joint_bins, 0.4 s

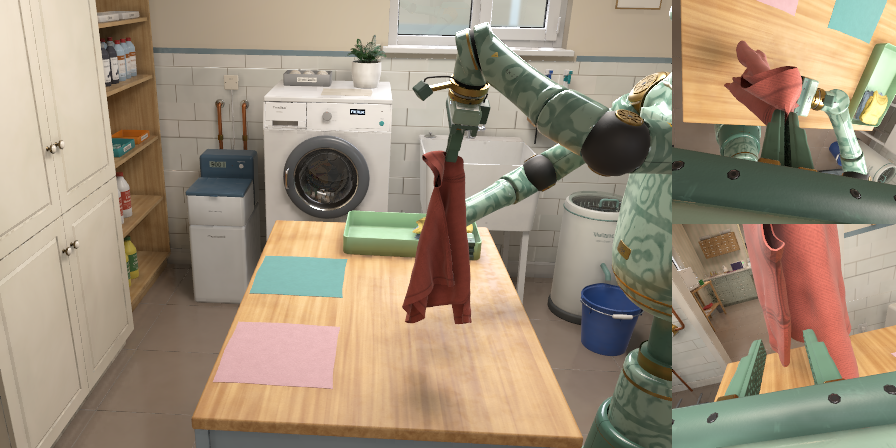R joints 45 22 -63 59 -55 64 -122, 495 0 213, 4 99 -13, 100 -4 0, 42. L joints 95 22 -70 78 132 -115 -84, 522 64 480, 10 -30 -95, 0 -95 31, 3. Torso joints 520. Base. Camera 668 1228 778, 6 -93 -36, -100 -7 1

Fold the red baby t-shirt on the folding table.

129 113 127 116 126 123 128 96 128 128 128 128 128 128 128 4 128 128 128 128
